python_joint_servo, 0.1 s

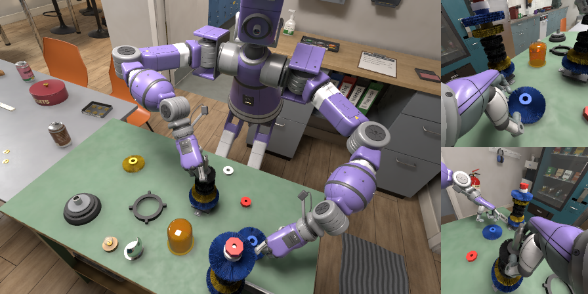R joints 123 42 -97 112 77 -44 55, 500 6 176, -18 34 -92, 88 48 1, 18, tips 18 24 106, 17 68 108, 6 45 64, -10 43 57. L joints 101 58 -88 76 120 -45 -22, 573 249 52, -19 -34 -92, -87 50 0, 30, tips 15 -16 107, 16 -78 107, 6 -43 74, -10 -40 66. Torso joints 398. Base. Camera 948 197 776, -68 -23 -70, -39 92 8
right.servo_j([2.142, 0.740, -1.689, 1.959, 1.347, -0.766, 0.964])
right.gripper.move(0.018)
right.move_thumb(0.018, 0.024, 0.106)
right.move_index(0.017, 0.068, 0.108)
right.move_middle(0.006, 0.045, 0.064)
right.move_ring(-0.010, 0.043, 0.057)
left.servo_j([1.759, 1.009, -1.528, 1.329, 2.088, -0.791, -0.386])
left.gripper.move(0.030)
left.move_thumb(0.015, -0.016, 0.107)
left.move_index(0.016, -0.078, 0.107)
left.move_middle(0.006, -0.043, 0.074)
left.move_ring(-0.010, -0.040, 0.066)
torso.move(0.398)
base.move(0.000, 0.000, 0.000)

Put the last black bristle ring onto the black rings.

right.servo_j([2.113, 0.738, -1.695, 1.955, 1.314, -0.752, 0.973])
right.gripper.move(0.003)
right.move_thumb(0.017, 0.027, 0.105)
right.move_index(0.018, 0.063, 0.106)
left.servo_j([1.755, 1.007, -1.528, 1.326, 2.090, -0.790, -0.389])
left.move_thumb(0.016, -0.016, 0.107)
torso.move(0.399)
